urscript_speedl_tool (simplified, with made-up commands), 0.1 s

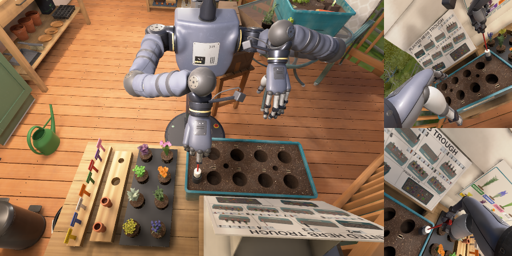R 50 540 283, -1 100 0, -3 0 -100, 4, tips 14 34 124, 23 49 125, 6 58 126, -10 43 56, -22 42 51. L 271 508 472, 0 100 0, -4 0 100, 96, tips 15 12 123, 21 -106 124, 4 -106 125, -13 -107 122, -28 -104 102. Base. Camera 1699, 3 82 57, 100 -4 0

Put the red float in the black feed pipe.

right: speedl(in_tool([-0.006, -0.008, 0.027, 0.00, 0.00, 0.00]), a=5)
right: rq_move(255)
right: set_thumb([0.000, 0.000, 0.000])
right: set_index([0.000, 0.000, 0.000])
right: set_middle([0.000, 0.000, 0.000])
right: set_ring([0.000, 0.000, 0.000])
right: set_little([0.000, 0.000, 0.000])
left: speedl(in_tool([0.000, 0.000, 0.000, 0.00, 0.00, 0.00]), a=5)
left: rq_move(0)
left: set_thumb([0.000, 0.000, 0.000])
left: set_index([0.000, 0.000, 0.000])
left: set_middle([0.000, 0.000, 0.000])
left: set_ring([0.000, 0.000, 0.000])
left: set_little([0.000, 0.000, 0.000])
set_base([0.000, 0.000, 0.00])
